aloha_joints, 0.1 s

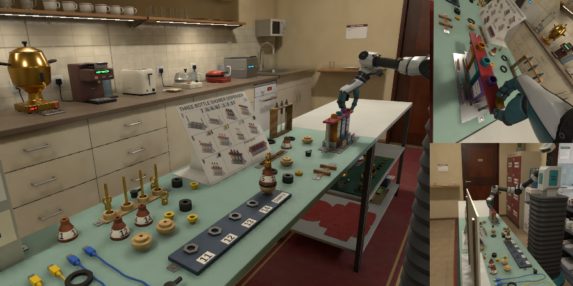R joints 32 38 60 64 -80 -63, 511 -464 149, 0 0 -100, 71 70 0, 24, tips 15 28 124, 24 67 126, 7 67 126, -10 40 66, -22 39 60. Torso joints 459. Base. Camera 67 1138 459, 60 -75 -29, -79 -62 -3
[0.560, 0.664, 1.052, 1.124, -1.396, -1.105, 0.25, 0.015, 0.028, 0.124, 0.024, 0.067, 0.126, 0.007, 0.067, 0.126, -0.010, 0.040, 0.066, -0.022, 0.039, 0.060, 0.459, 0.000, 0.000, 0.000]

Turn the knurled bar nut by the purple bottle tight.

[0.559, 0.665, 1.052, 1.125, -1.397, -1.105, 0.23, 0.015, 0.031, 0.124, 0.024, 0.068, 0.125, 0.007, 0.068, 0.126, -0.010, 0.040, 0.066, -0.022, 0.039, 0.060, 0.459, 0.000, 0.000, 0.000]
